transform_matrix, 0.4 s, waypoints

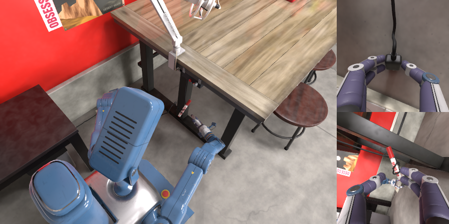R 672 109 327, 24 97 -8, 40 -17 -90, 31, tips 0 -25 146, 12 24 147, -12 24 147. L 486 622 35, 14 -19 -97, -94 -34 -7, 33, tips 0 26 146, 12 -24 147, -12 -24 147. Camera -26 -311 1491, 43 40 -81, 71 -70 3
right matrix: 0.884 0.398 0.245 0.672 -0.189 -0.175 0.966 0.109 0.427 -0.901 -0.079 0.327; gripper: 0.031; thumb: 0.000 -0.025 0.146; index: 0.012 0.024 0.147; middle: -0.012 0.024 0.147
left matrix: 0.318 -0.938 0.141 0.486 -0.922 -0.340 -0.186 0.622 0.223 -0.071 -0.972 0.035; gripper: 0.033; thumb: 0.000 0.026 0.146; index: 0.012 -0.024 0.147; middle: -0.012 -0.024 0.147

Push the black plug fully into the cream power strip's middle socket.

right matrix: 0.884 0.397 0.245 0.672 -0.189 -0.175 0.966 0.109 0.427 -0.901 -0.079 0.327; gripper: 0.032; thumb: 0.000 -0.026 0.146
left matrix: 0.317 -0.938 0.140 0.486 -0.922 -0.339 -0.185 0.622 0.221 -0.070 -0.973 0.035; gripper: 0.014; thumb: 0.000 -0.015 0.123; index: 0.012 0.010 0.132; middle: -0.012 0.009 0.133
